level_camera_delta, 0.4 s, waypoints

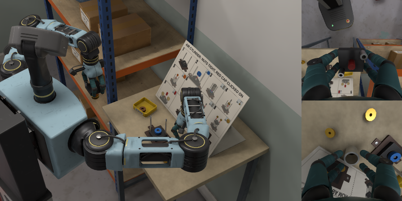R 151 1193 1033, 0 100 0, -92 0 39, 38, tips 19 -27 131, 19 27 131, -19 27 131, -19 -27 132. L -220 1060 1177, 0 100 0, -50 0 87, 52, tips 19 33 131, 19 -35 131, -19 -35 131, -19 34 131. Base. Camera 1255, 0 69 72, 100 -1 0

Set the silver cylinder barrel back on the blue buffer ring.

R500515499500500500499t500500500i500500500m500500500r500500500 L500499500500500500485t500484497i500525494m500525494r500476494 B500500500
